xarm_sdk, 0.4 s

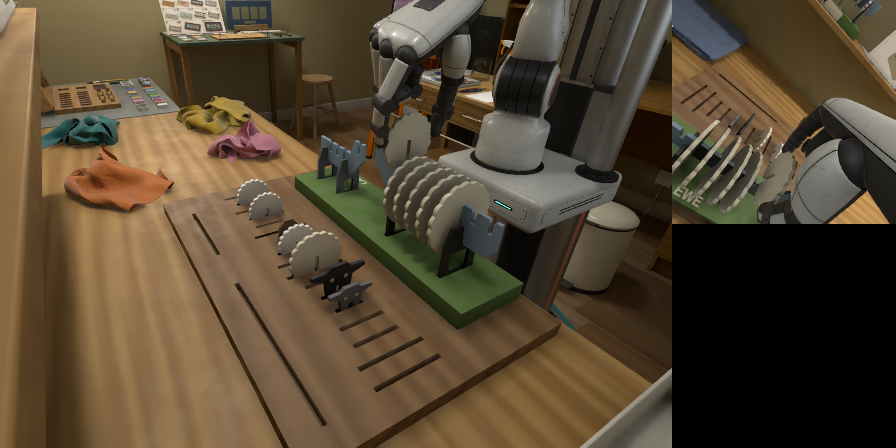R 519 146 215, 0 -10 -99, 100 1 0, 52, tips 22 15 177, 21 114 178, 9 64 89, -15 61 80, -31 59 72. Camera 912 583 405, -45 -72 -52, -86 52 3
arm.set_servo_cartesian([519.0, 146.4, 215.1, 179.9, 5.9, 90.6])
arm.set_gripper_position(325)
arm.move_thumb(21.8, 15.5, 176.6)
arm.move_index(21.3, 113.8, 178.1)
arm.move_middle(8.9, 63.9, 89.3)
arm.move_ring(-14.6, 60.5, 79.6)
arm.move_little(-31.2, 59.3, 72.5)

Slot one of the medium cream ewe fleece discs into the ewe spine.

arm.set_servo_cartesian([518.5, 145.1, 201.3, 179.9, 5.8, 90.6])
arm.set_gripper_position(228)
arm.move_thumb(23.0, 35.5, 174.6)
arm.move_index(23.1, 93.5, 176.0)
arm.move_middle(8.9, 63.1, 89.0)
arm.move_ring(-14.1, 60.6, 79.9)
arm.move_little(-30.1, 59.0, 73.2)
